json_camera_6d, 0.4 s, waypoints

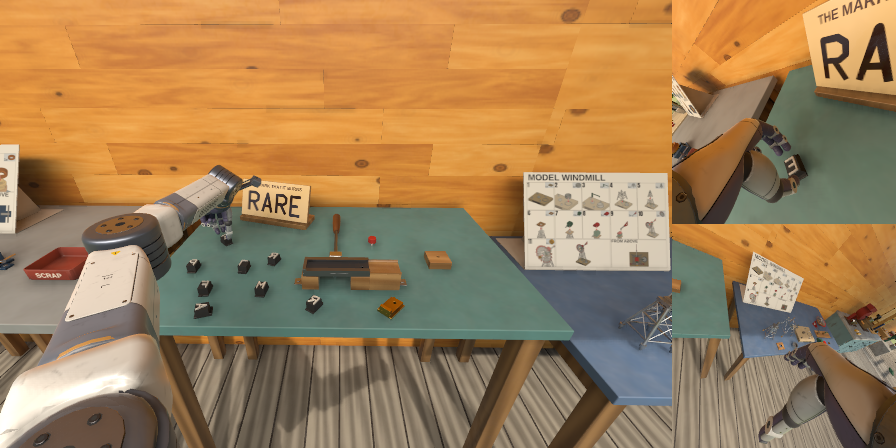R 475 69 190, 0 88 47, 67 -35 65, 96, tips 15 -12 123, 21 106 124, 4 106 125, -13 107 122, -28 104 102. L -351 26 893, 0 88 47, 71 34 -62, 37, tips 15 -20 124, 24 -72 125, 6 -73 125, -10 -40 66, -22 -39 60. Head 42 28. Camera 482, 0 -88 -47
{"right": {"position": [0.475, 0.069, 0.190], "rotation": [-0.739, -0.318, 0.595, 0.674, -0.347, 0.652], "gripper": 0.096, "thumb": [0.015, -0.012, 0.123], "index": [0.021, 0.106, 0.124], "middle": [0.004, 0.106, 0.125], "ring": [-0.013, 0.107, 0.122], "little": [-0.028, 0.104, 0.102]}, "left": {"position": [-0.351, 0.026, 0.893], "rotation": [0.706, -0.333, 0.625, 0.708, 0.337, -0.621], "gripper": 0.037, "thumb": [0.015, -0.020, 0.124], "index": [0.024, -0.072, 0.125], "middle": [0.006, -0.073, 0.125], "ring": [-0.010, -0.040, 0.066], "little": [-0.022, -0.039, 0.060]}, "head": [0.739, 0.490]}

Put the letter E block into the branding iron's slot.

{"right": {"position": [0.475, 0.069, 0.190], "rotation": [-0.739, -0.318, 0.595, 0.674, -0.347, 0.652], "gripper": 0.096, "thumb": [0.015, -0.012, 0.123], "index": [0.021, 0.106, 0.124], "middle": [0.004, 0.106, 0.125], "ring": [-0.013, 0.107, 0.122], "little": [-0.028, 0.104, 0.102]}, "left": {"position": [-0.351, 0.039, 0.900], "rotation": [0.706, -0.334, 0.625, 0.709, 0.337, -0.620], "gripper": 0.026, "thumb": [0.015, -0.025, 0.124], "index": [0.024, -0.064, 0.125], "middle": [0.006, -0.067, 0.125], "ring": [-0.010, -0.040, 0.066], "little": [-0.021, -0.039, 0.060]}, "head": [0.739, 0.490]}
